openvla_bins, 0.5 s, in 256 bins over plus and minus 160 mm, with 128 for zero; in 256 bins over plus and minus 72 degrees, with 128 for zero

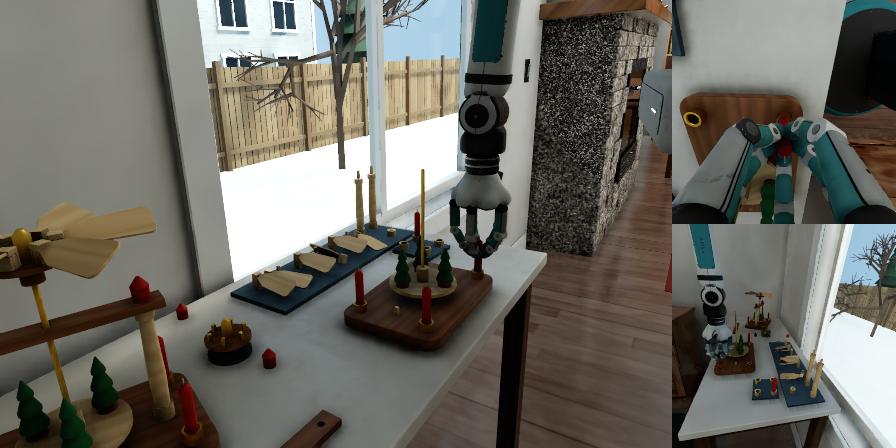R 271 47 894, 6 95 31, 4 31 -95, 9, tips 0 -12 146, 12 -4 146, 7 10 147, -7 10 146, -11 -4 146. Base. Camera 423, -5 -95 -31

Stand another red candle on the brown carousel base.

128 130 129 128 128 128 18 128 119 133 140 124 135 136 139 136 120 138 135 115 124 136 128 128 128
